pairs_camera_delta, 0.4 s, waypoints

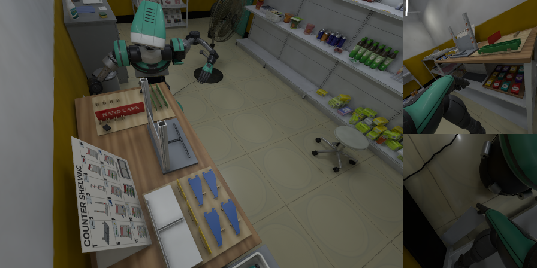R -793 -15 1764, -53 84 5, 35 16 92, 96, tips 16 -12 123, 26 143 98, 5 135 116, -18 145 98, -40 123 85. L -8 -435 1475, -43 75 51, 13 -50 85, 96, tips 15 12 123, 21 -106 124, 4 -106 125, -13 -107 122, -28 -104 102. Base. Camera 1582, 9 -66 -75

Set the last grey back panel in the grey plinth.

R: position x=-6 y=+0 z=-11 rotation rx=-1.1 ry=-0.9 rz=+0.7 thumb thumb_x=+0 thumb_y=+0 thumb_z=+0 index index_x=+0 index_y=+1 index_z=-2 middle middle_x=+1 middle_y=-11 middle_z=+6 ring ring_x=+0 ring_y=+0 ring_z=+0 little little_x=+0 little_y=+0 little_z=+0 | L: position x=+0 y=+0 z=+0
